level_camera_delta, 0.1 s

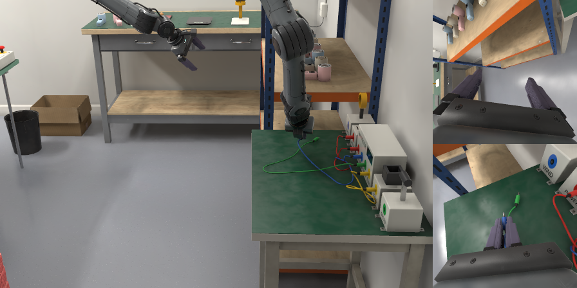R 293 772 1721, 21 71 68, 96 0 -30, 11. L -91 576 2077, 57 71 42, -33 66 -68, 94. Base. Camera 833, -1 42 91, 100 2 0

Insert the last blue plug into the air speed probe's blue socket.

R521500522500527500489 L500500500 B500500500
